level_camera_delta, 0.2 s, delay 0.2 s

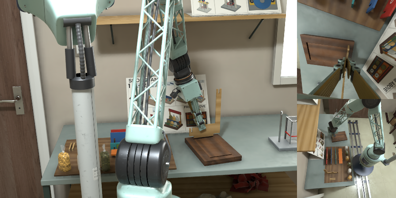R 227 653 1605, 32 94 8, -24 0 97, 5. Base. Camera 743, -1 31 95, 100 3 0

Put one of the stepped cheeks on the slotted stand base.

R500505500500500500495 B500500500
